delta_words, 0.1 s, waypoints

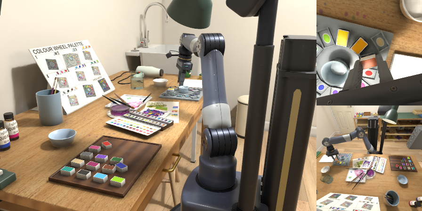R 116 356 1442, -14 99 6, -18 -8 98, 29. Base. Camera 402, 0 32 95, 100 1 0

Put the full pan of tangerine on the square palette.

R left 1 down 8 tipaway 0 close 9 B500500500
